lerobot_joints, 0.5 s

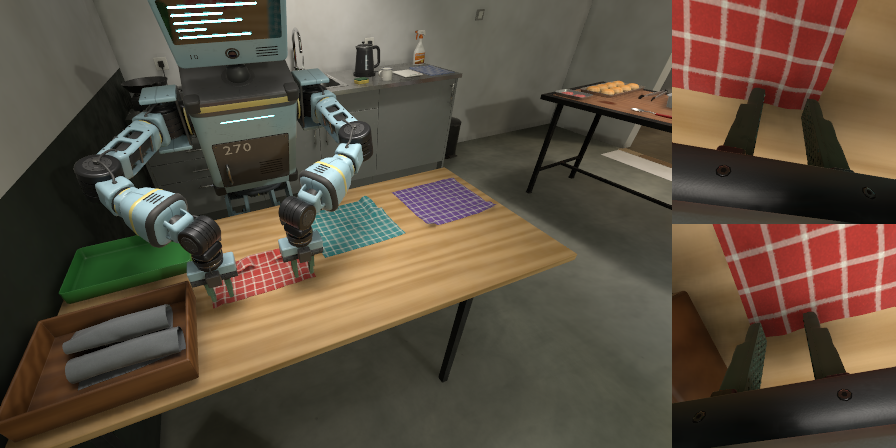R joints 110 30 -103 78 -89 76 -131, 566 -185 31, -5 0 -100, 1 100 0, 34. L joints 108 10 -101 67 -88 77 -123, 562 42 30, -6 -1 -100, -1 100 -1, 34. Torso joints 424. Base. Camera 1232 -75 681, -77 26 -59, 34 94 -4
{"right_j1.pos": 109.6, "right_j2.pos": 29.5, "right_j3.pos": -102.5, "right_j4.pos": 78.2, "right_j5.pos": -89.2, "right_j6.pos": 76.0, "right_j7.pos": -130.7, "right_grip.pos": 31, "left_j1.pos": 108.3, "left_j2.pos": 9.9, "left_j3.pos": -101.5, "left_j4.pos": 66.7, "left_j5.pos": -87.8, "left_j6.pos": 77.1, "left_j7.pos": -122.6, "left_grip.pos": 31, "t1.pos": 423.6, "forward.pos": 0.0, "left.pos": 0.0, "turn_left.pos": 0.0}

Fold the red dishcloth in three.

{"right_j1.pos": 108.4, "right_j2.pos": 30.0, "right_j3.pos": -102.9, "right_j4.pos": 77.9, "right_j5.pos": -90.0, "right_j6.pos": 74.8, "right_j7.pos": -131.2, "right_grip.pos": 30, "left_j1.pos": 107.2, "left_j2.pos": 10.8, "left_j3.pos": -102.1, "left_j4.pos": 67.7, "left_j5.pos": -88.7, "left_j6.pos": 76.0, "left_j7.pos": -122.4, "left_grip.pos": 31, "t1.pos": 423.6, "forward.pos": 0.0, "left.pos": 0.0, "turn_left.pos": 0.0}
